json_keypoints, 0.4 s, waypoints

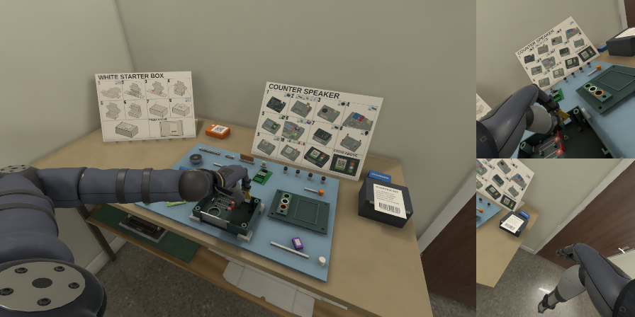R 500 -305 312, 0 0 -100, 100 0 0, 96, tips 15 -12 123, 21 106 124, 4 106 125, -13 107 122, -28 104 102. L 535 291 74, 35 -13 -93, -94 -6 -34, 0, tips 14 -41 123, 21 -53 125, 5 -51 125, -10 -42 56, -22 -42 51. Base. Head 33 37. Camera 122 47 560, 67 43 -60, 54 -84 0
{"right": {"points": [499.5, -304.8, 432.1, 441.5, -304.8, 312.0, 557.5, -304.8, 312.1], "thumb": [14.9, -12.0, 123.1], "index": [21.1, 105.6, 124.2], "middle": [3.9, 106.3, 125.3], "ring": [-12.5, 106.7, 121.6], "little": [-28.1, 104.3, 102.2]}, "left": {"points": [492.9, 307.0, 185.6, 525.5, 290.5, 70.9, 544.3, 291.8, 77.8], "thumb": [14.5, -40.6, 123.3], "index": [20.8, -53.1, 124.9], "middle": [5.4, -51.1, 124.7], "ring": [-10.4, -42.5, 56.1], "little": [-22.1, -42.1, 51.0]}, "base": [0.0, 0.0, 0.000], "head": [0.575, 0.645]}

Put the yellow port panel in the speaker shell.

{"right": {"points": [500.1, -304.5, 431.8, 442.1, -304.5, 311.8, 558.1, -304.5, 311.8]}, "left": {"points": [499.2, 275.4, 184.6, 528.4, 284.4, 68.1, 547.1, 286.8, 74.7], "thumb": [11.5, -71.6, 106.3], "index": [19.3, -35.7, 116.3], "middle": [4.1, -34.5, 114.3], "ring": [-10.6, -42.7, 55.9], "little": [-21.7, -42.1, 50.8]}, "base": [0.1, 0.0, -0.001], "head": [0.573, 0.645]}
